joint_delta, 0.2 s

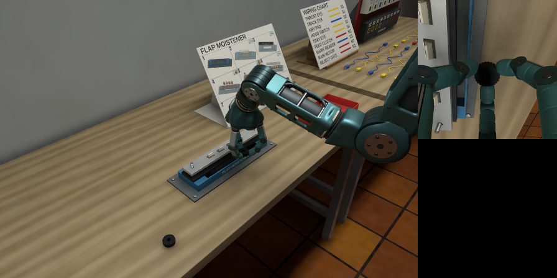R joints -25 7 103 -23 -77 -144, 450 128 79, 0 0 -100, -98 21 0, 24, tips 0 -21 151, 18 10 151, -18 10 151. Torso joints 815. Base. Camera -81 563 590, 71 -43 -56, -55 -84 -5

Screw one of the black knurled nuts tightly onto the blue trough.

R574527492541509426485t500509496i489493494m511493494 B500500500
